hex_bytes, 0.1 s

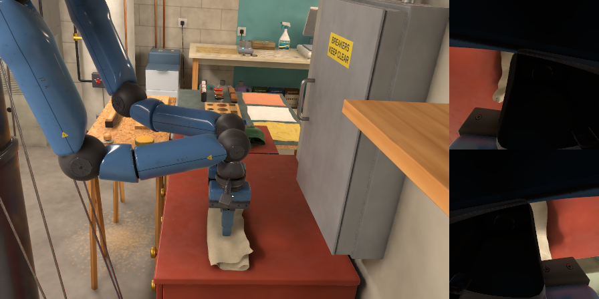R 40 574 832, 0 100 0, 100 0 5, 0. L 35 574 938, 0 100 0, -100 0 -4, 0. Base. Camera 1530, 2 40 92, 100 -6 0

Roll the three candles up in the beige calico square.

8007DB800800800800FFF802825806800800800FFF800800800
